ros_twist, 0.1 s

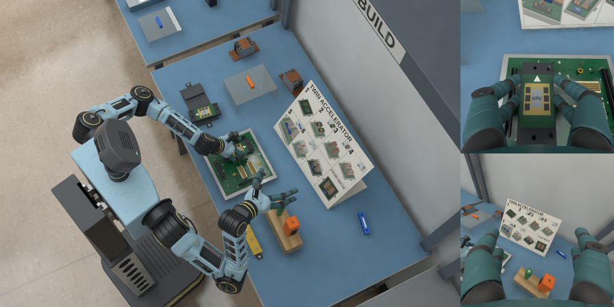R 413 -352 1291, 92 11 -36, 20 -96 21, 112, tips 19 -66 131, 19 66 131, -19 66 131, -19 -66 131. L 526 -42 904, 64 -17 -75, -25 -97 0, 45, tips 19 31 131, 19 -31 131, -19 -34 131, -19 33 131. Base. Camera -85 -733 2907, 26 32 -91, 77 -64 -1

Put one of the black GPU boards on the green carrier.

right_twist: {linear: {x: 0.000, y: 0.000, z: 0.000}, angular: {x: 0.00, y: 0.00, z: 0.00}}
right_gripper: {position: 0.112}
right_thumb: {thumb_x: 0.000, thumb_y: 0.000, thumb_z: 0.000}
right_index: {index_x: 0.000, index_y: 0.000, index_z: 0.000}
right_middle: {middle_x: 0.000, middle_y: 0.000, middle_z: 0.000}
right_ring: {ring_x: 0.000, ring_y: 0.000, ring_z: 0.000}
left_twist: {linear: {x: 0.003, y: 0.008, z: -0.015}, angular: {x: 0.00, y: 0.00, z: 0.00}}
left_gripper: {position: 0.045}
left_thumb: {thumb_x: 0.000, thumb_y: 0.000, thumb_z: 0.000}
left_index: {index_x: 0.000, index_y: 0.000, index_z: 0.000}
left_middle: {middle_x: 0.000, middle_y: 0.000, middle_z: 0.000}
left_ring: {ring_x: 0.000, ring_y: 0.000, ring_z: 0.000}
cmd_vel: {linear: {x: 0.000, y: 0.000}, angular: {z: 0.00}}
